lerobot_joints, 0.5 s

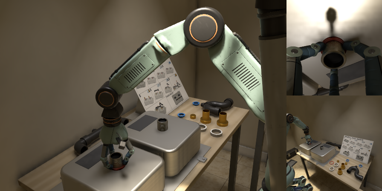R joints -28 24 98 -7 48 -4, 430 238 146, 0 1 -100, 81 59 1, 44, tips 0 -30 146, 26 14 146, -26 15 146. Torso joints 170. Base. Camera -203 742 725, 64 -66 -39, -73 -68 -5
{"j1.pos": -28.1, "j2.pos": 24.4, "j3.pos": 98.0, "j4.pos": -6.6, "j5.pos": 47.7, "j6.pos": -4.3, "grip.pos": 31, "thumb_x.pos": 0.0, "thumb_y.pos": -30.0, "thumb_z.pos": 145.8, "index_x.pos": 26.3, "index_y.pos": 13.9, "index_z.pos": 146.1, "middle_x.pos": -26.1, "middle_y.pos": 14.8, "middle_z.pos": 145.9, "t1.pos": 170.2, "forward.pos": 0.0, "left.pos": 0.0, "turn_left.pos": 0.0}

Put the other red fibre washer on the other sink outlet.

{"j1.pos": -28.1, "j2.pos": 24.4, "j3.pos": 98.0, "j4.pos": -6.6, "j5.pos": 47.5, "j6.pos": -4.2, "grip.pos": 44, "thumb_x.pos": 0.0, "thumb_y.pos": -39.9, "thumb_z.pos": 146.8, "index_x.pos": 33.8, "index_y.pos": 19.4, "index_z.pos": 147.0, "middle_x.pos": -34.5, "middle_y.pos": 19.7, "middle_z.pos": 146.5, "t1.pos": 170.2, "forward.pos": 0.1, "left.pos": 0.2, "turn_left.pos": 0.0}
